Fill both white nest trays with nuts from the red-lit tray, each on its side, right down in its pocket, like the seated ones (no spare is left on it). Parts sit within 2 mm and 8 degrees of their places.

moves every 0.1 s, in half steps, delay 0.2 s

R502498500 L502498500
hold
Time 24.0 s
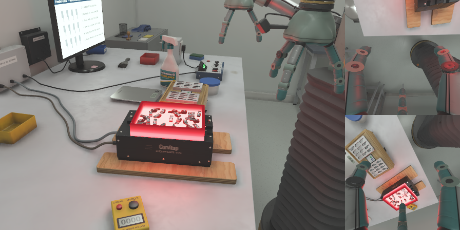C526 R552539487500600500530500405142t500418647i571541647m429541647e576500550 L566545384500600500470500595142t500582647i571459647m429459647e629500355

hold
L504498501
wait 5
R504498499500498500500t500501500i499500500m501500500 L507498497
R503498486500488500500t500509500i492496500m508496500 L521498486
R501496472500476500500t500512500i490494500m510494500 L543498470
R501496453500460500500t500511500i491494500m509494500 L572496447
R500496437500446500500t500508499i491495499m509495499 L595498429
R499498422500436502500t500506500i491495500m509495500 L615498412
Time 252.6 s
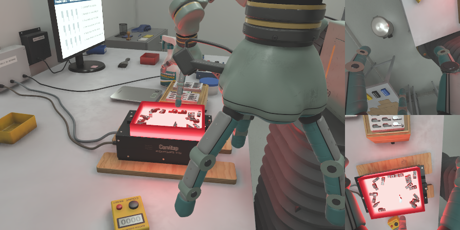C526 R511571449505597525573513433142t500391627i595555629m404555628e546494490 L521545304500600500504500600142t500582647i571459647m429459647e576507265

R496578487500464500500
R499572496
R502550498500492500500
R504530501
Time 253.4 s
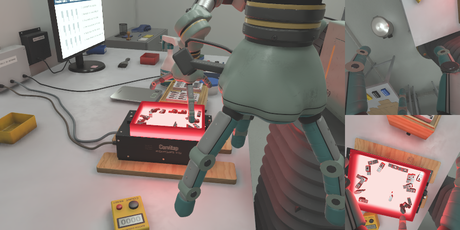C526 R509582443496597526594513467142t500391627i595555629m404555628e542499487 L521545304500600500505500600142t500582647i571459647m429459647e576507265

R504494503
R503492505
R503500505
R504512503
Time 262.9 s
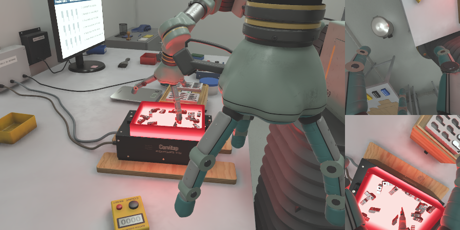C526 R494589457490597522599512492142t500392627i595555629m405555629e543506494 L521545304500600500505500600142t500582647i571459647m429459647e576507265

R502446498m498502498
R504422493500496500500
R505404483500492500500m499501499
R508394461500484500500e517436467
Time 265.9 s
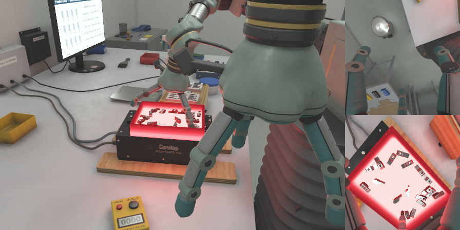C526 R496589438484597519597513518142t500392627i595555629m405555629e538504483 L521545304500600500505500600142t500582647i571459647m429459647e576507265

R480500527
R475500536
R474500538
R482500529
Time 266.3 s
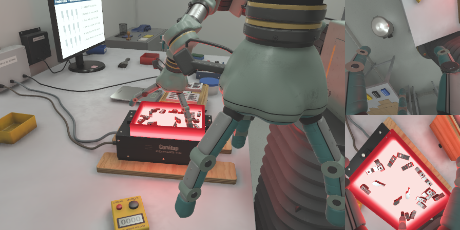C526 R495589440484597519597512519142t500392627i595555629m404555628e538504484 L521545304500600500504500600142t500582647i571459647m429459647e576507265

R491498517
R496490507
R499480504
R502462502m501500501
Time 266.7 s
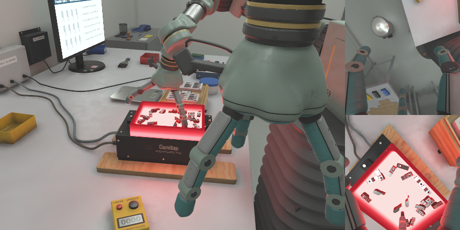C526 R491589444484597519598512519142t500392627i595555629m404555628e539505486 L521545304500600500505500600142t500582647i571459647m429459647e576507265

R502442500
R500414502
R493396503
R481408502
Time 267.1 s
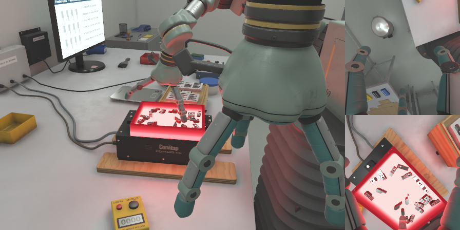C526 R491584445484597520597513519142t500392627i595555629m405555629e540502486 L521545304500600500504500600142t500582647i571459647m429459647e576507265

R469440502
R469500502
R477548502
R487570504
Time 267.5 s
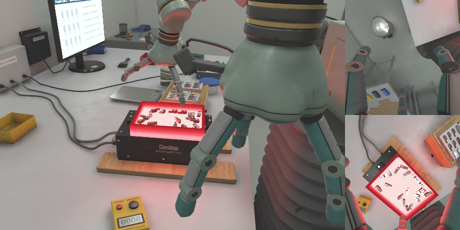C526 R488570445483597520597513519142t500392627i595555629m405555629e543495485 L521545304500600500504500600142t500582647i571459647m429459647e576507265

R495564503
R502544502
R504526501
hold
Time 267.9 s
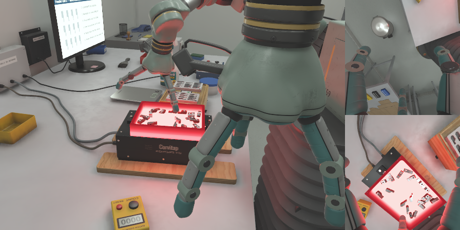C526 R484579445484597520597512519142t500392627i595555629m405555629e540501484 L521545304500600500504500600142t500582647i571459647m429459647e576507265

R502504502
hold
hold
hold
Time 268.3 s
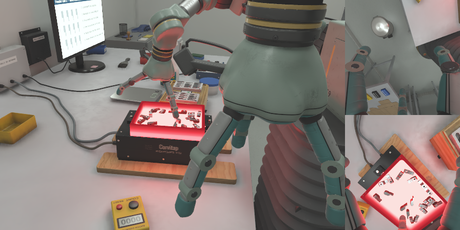C526 R485582445484597520597513519142t500392627i595555629m405555629e539503484 L521545304500600500505500600142t500582647i571459647m429459647e576507265

hold
R503514505
R503528505
R503534505
R503530505
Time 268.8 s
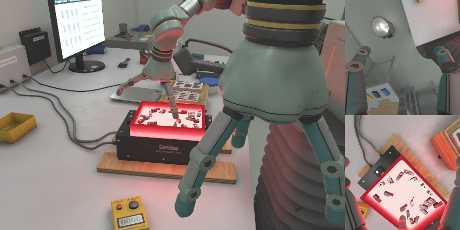C526 R485583445483597520597513519142t500392627i595555629m405555629e539503484 L521545304500600500504500600142t500582647i571459647m429459647e576507265

R504520503
R502512502
hold
hold
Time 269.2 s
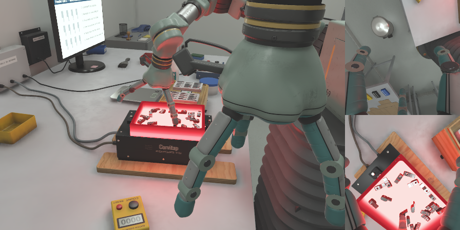C526 R485588445484597520597513518142t500392627i595555629m405555629e538506484 L521545304500600500504500600142t500582647i571459647m429459647e576507265

R501502504m500499500
R499502506
R493500513
R488500518
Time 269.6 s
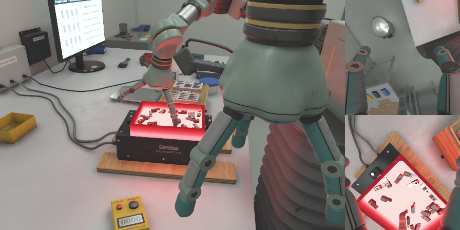C526 R484589446484597519597512519142t500392627i595555629m404556628e537507484 L521545304500600500504500600142t500582647i571459647m429459647e576507265

hold
R494498511
R499492506
R501480504
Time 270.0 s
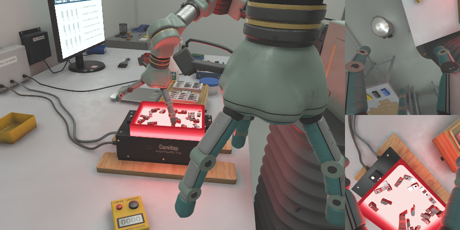C526 R483589447484597519598512518142t500392627i595555629m404555628e538507485 L521545304500600500504500600142t500582647i571459647m429459647e576507265

R502462500
R505442497498498500500
R511416488494492497500
R517396477487484491500
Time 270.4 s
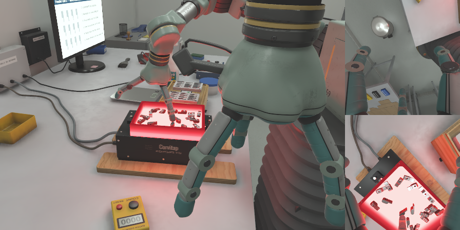C526 R483586448484597520597513519142t500392627i595555629m405555629e538506485 L521545304500600500505500600142t500582647i571459647m429459647e576507265

R532392451477468483500
R545406427464450477500
R557452407452438474500
R560504402447434477500
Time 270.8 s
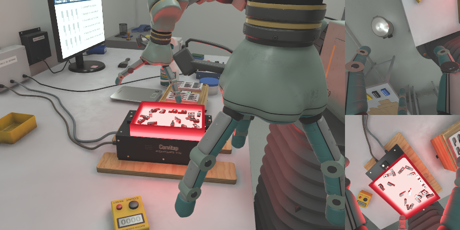C526 R486570442488599510595509528142t500392627i595555629m405554629e542499486 L521545304500600500504500600142t500582647i571459647m429459647e576507265

R551550418452444483500
R538576442465460489500
R523576466477476493500e482562511
R514566482e487548506
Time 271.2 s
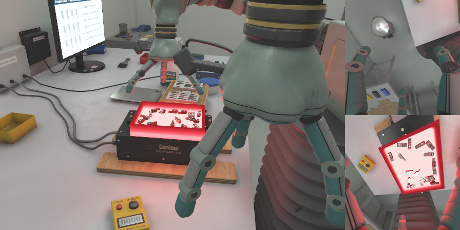C526 R494571426501598482582510557142t500392627i595555629m405554629e541504489 L521545304500600500504500600142t500582647i571459647m429459647e576507265

R510544492
R506528499
hold
hold
